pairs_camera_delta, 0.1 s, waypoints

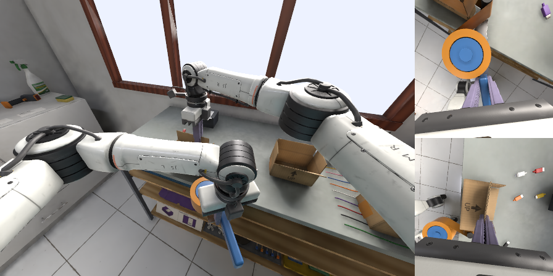R -36 18 559, 0 79 61, 38 -57 73, 2. L 44 235 408, -2 75 66, 97 -16 20, 22. Base. Head -7 38. Camera 478, 0 -79 -61

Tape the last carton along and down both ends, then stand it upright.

R: position x=+0 y=+6 z=+2 rotation rx=+0.0 ry=+0.1 rz=+0.0 grip=-1 | L: position x=-10 y=+10 z=-30 rotation rx=+0.5 ry=-4.6 rz=-3.7 grip=-22 | base forward=+0 left=+0 turn_left=+0.1 | head pan=+0.6 tilt=+0.0
